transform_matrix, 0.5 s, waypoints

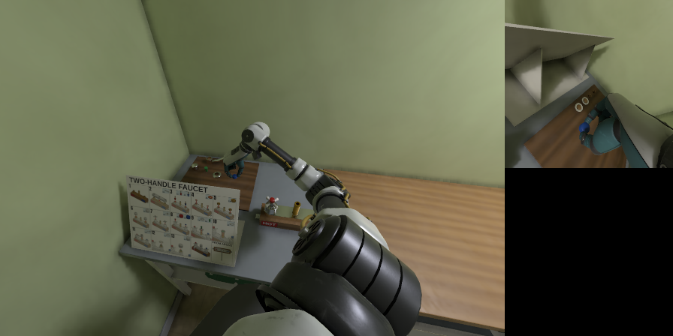R 457 -403 173, 0 0 -100, 66 75 0, 8, tips 15 30 124, 16 61 125, 6 45 63, -10 42 56, -22 42 51. Base. Head -48 42. Camera 45 -66 689, 50 -55 -67, -74 -67 0
matrix: -0.748 0.663 0.004 0.457 0.663 0.748 -0.002 -0.403 -0.004 0.001 -1.000 0.173; gripper: 0.008; thumb: 0.015 0.030 0.124; index: 0.016 0.061 0.125; middle: 0.006 0.045 0.063; ring: -0.010 0.042 0.056; little: -0.022 0.042 0.051
base: 0.000 0.000 0.000
head: -0.837 0.733

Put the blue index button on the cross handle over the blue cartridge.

matrix: -0.749 0.663 0.000 0.458 0.663 0.749 -0.002 -0.404 -0.002 -0.001 -1.000 0.172; gripper: 0.000; thumb: 0.016 0.041 0.121; index: 0.017 0.051 0.123; ring: -0.011 0.042 0.056; little: -0.021 0.041 0.051
base: -0.019 0.004 -0.162
head: -0.835 0.733
